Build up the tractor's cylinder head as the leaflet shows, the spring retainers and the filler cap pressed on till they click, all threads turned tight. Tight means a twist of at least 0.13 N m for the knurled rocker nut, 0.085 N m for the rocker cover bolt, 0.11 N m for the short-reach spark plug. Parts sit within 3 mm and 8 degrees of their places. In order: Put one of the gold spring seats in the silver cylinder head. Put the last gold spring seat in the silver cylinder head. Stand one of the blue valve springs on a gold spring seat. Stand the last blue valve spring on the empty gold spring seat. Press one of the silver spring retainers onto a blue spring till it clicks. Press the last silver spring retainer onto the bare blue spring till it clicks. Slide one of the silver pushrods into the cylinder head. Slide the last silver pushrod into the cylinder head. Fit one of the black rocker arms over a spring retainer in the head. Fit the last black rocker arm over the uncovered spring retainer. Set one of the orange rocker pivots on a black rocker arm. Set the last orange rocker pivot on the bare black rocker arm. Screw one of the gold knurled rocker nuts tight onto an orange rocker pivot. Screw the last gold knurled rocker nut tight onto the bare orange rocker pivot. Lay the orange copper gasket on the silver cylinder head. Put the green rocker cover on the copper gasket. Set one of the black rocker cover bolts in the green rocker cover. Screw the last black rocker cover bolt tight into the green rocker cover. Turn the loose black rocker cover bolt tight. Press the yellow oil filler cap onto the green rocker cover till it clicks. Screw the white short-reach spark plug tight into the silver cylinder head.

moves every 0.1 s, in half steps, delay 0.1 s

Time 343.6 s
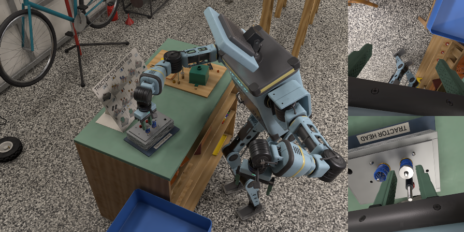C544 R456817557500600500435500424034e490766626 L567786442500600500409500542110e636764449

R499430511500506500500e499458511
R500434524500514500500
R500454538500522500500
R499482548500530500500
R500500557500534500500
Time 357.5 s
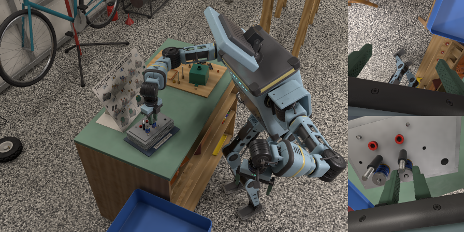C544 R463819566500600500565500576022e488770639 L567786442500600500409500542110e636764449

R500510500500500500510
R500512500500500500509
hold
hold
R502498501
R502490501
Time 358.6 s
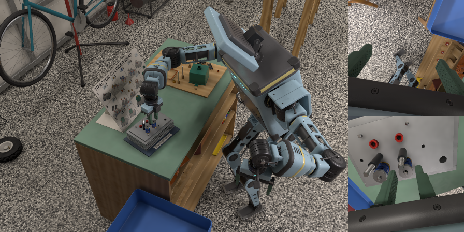C544 R463817566500600500565500576031e488769639 L567786442500600500409500542110e636764449

hold
R500500500
hold
hold
hold
R500512500
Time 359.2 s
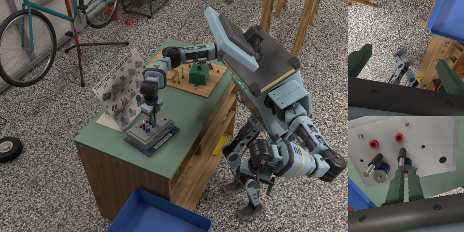C544 R463817566500600500565500576009e488769639 L567786442500600500409500542110e636764449

R500522500
R500526500
R500534500
R500536500
hold
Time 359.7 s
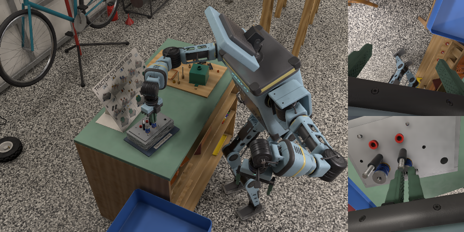C544 R463818566499600499565501576009e488770639 L568786442500600500409500542110e637764449

hold
R500522500e499502502
R500512500
R500502500
R500494500500500500523
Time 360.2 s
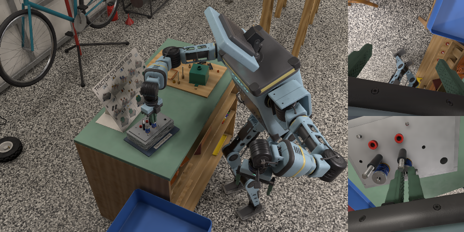C544 R463818566500600500565500576009e488769639 L568786442500600500409500542110e636764449

R500492500
hold
hold
R498502499
R498510499
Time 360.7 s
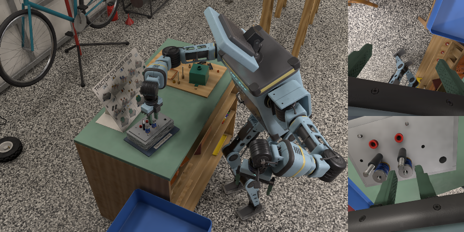C544 R463817566500600500565500576032e488769639 L567786442500600500409500542110e636764449

R500518500
R502514501
hold
hold
R500502500500500500482
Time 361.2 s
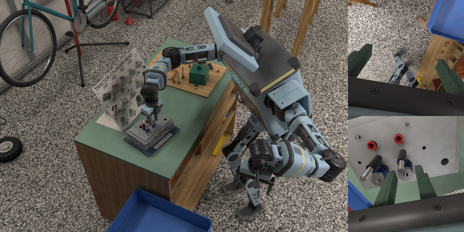C544 R463820566500600500565500576032e488770640 L567786442500600500409500542110e636764449

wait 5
R500498500
R500496500
hold
hold
hold
R500496500500500500511
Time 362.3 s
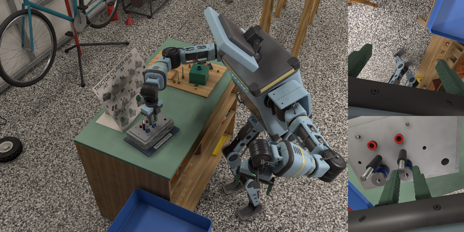C544 R463820566500600500565500576022e488770639 L567786442500600500409500542110e636764449

hold
hold
hold
R500488500
R500466500
R503444508500500500485
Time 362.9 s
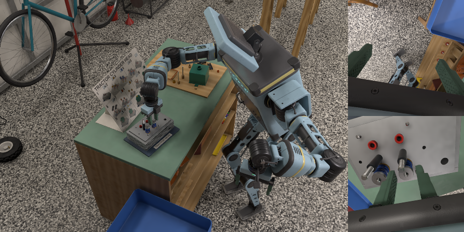C544 R463817566500600500565500576033e488768639 L567786442500600500409500542110e636764449

R507430523
R514436546e497466545
R524458571
R530486591
R532500601
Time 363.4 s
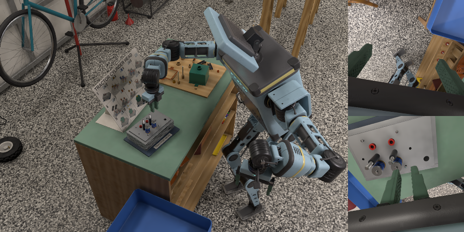C544 R467803578499600500565501576018e488763654 L567786441500600500409500542110e636764449

R533512604
R534514602
R534514602
R534514602e539502600
R533512604
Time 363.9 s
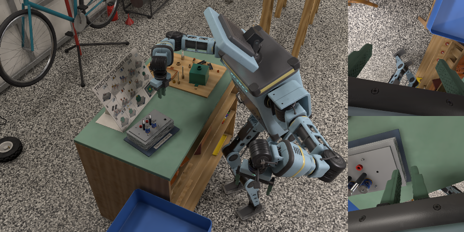C544 R475805603499600500565501576018e493766676 L567786442500600500409500542110e636764449

R535512605
R536514603
R534512602
R533512604
R532512601
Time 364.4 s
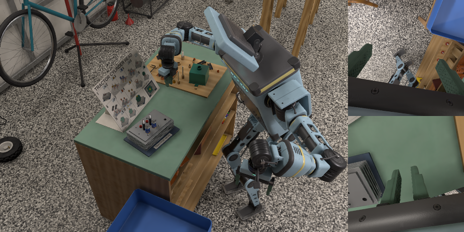C544 R484809630500600500565501576018e509766703 L567786442500600500409500542110e637764449

R532512601
R534512602
R533512604
R533512604
R534512602e611488541
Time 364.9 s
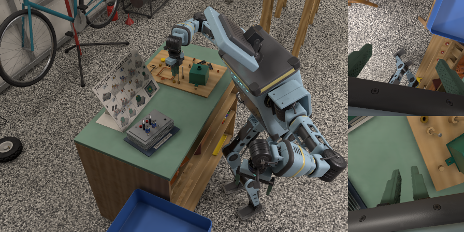C544 R493812658500600500565500576018e535764723 L567786442500600500409500542110e637763449

R534512602e615492534
R531510594e603492521
R527510583e585488511
R520514562e561496506
R510522536e532498502
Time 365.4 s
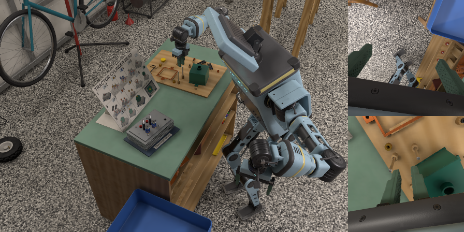C544 R503815685500600500565500576018e567761731 L567786442500600500409500542110e636764449

R502520514
R500512504
hold
hold
hold
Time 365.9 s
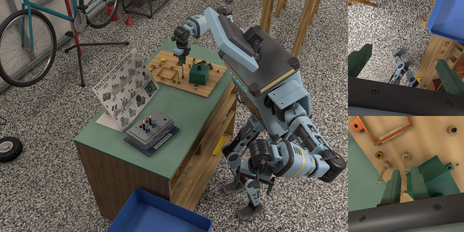C544 R503818689500600500565500576018e568760731 L567786442500600500409500542110e636764449

R501512498
R501524498
R501532498
R500532500
R500530500
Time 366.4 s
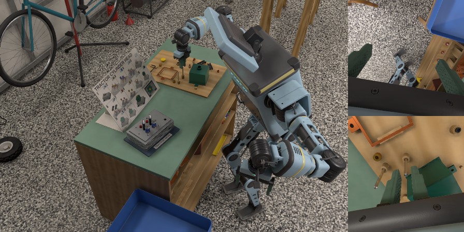C544 R503824688500600500565500576018e567760730 L567786442500600500409500542110e636764449

R500526500
R500514500
R500504500
hold
R500500500500500500482
hold
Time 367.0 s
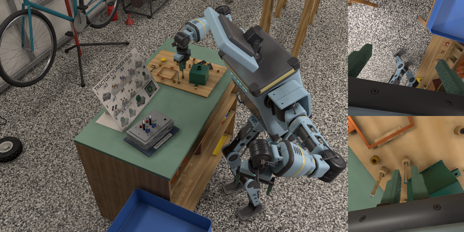C544 R503828688500600500565500576018e567760730 L567786442500600500409500542110e636764449

hold
hold
hold
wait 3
R500478500
R500456500
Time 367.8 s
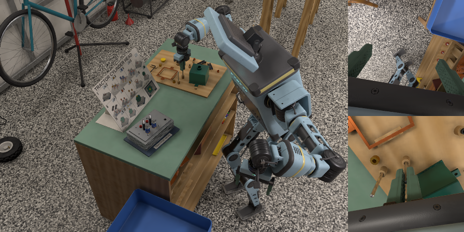C544 R503826688500600500565500576005e567760730 L567786442500600500409500542110e636764449

R502448501e508508502
R502452496
R497466483
R497482463
R494488438
